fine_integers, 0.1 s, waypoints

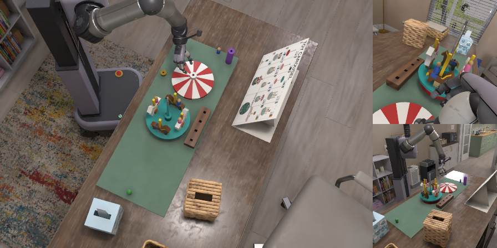R 453 -218 164, 43 -26 -87, -53 -85 0, 26, tips 13 13 105, 13 66 106, 5 37 62, -8 33 55. Base. Camera 318 -1050 1671, 6 35 -93, 100 -9 4
45275,-21760,16405,27945,-7926,7493,2620,1282,1251,10464,1288,6566,10575,546,3697,6230,-810,3339,5523,0,0,0

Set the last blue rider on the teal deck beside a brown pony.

47857,-19322,15483,29378,-4188,7849,2703,1290,1194,10463,1301,6612,10568,547,3700,6209,-812,3362,5445,12,21,2
